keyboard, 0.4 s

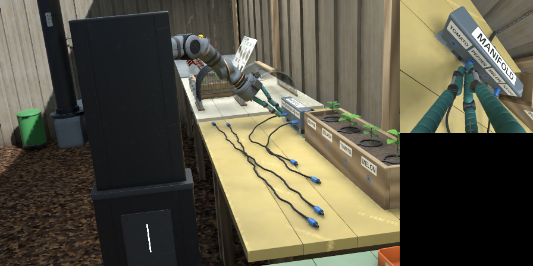R 285 463 1808, 72 70 6, 69 -72 6, 10. Base. Camera 526, -2 28 96, 100 9 0

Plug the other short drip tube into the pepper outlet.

> d21 r3 s5 e1 l2 x10 B 0 0 0.1
